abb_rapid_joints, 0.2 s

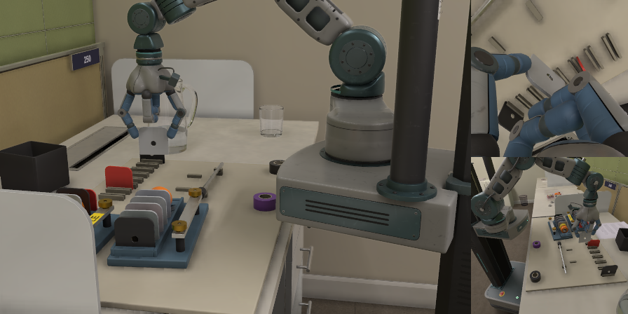R joints 67 -81 40 78 1 61 -11, 577 -43 147, 1 0 -100, 91 42 0, 65, tips 0 -42 157, -17 0 123, 0 42 158, 22 0 94. Torso joints 575. Base. Camera -241 1024 480, 47 -84 -29, -87 -48 -1
MoveAbsJ [67.4,-81.3,40.2,78.4,0.5,61.1,-11.5], vmax, fine, tool0;
g_MoveTo 64.9;
Set_thumb [0.0,-41.8,157.5];
Set_index [-17.4,0.0,122.5];
Set_middle [0.0,42.1,157.9];
Set_ring [22.5,0.0,94.3];
Set_torso [575.2];
Set_base [0.0,0.0,0.0];

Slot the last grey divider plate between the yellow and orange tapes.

MoveAbsJ [70.3,-90.5,38.0,82.1,0.0,59.9,-4.4], vmax, fine, tool0;
g_MoveTo 50.0;
Set_thumb [0.0,-33.8,155.4];
Set_index [-24.6,0.0,110.4];
Set_middle [0.0,28.7,154.0];
Set_ring [23.2,0.0,98.4];
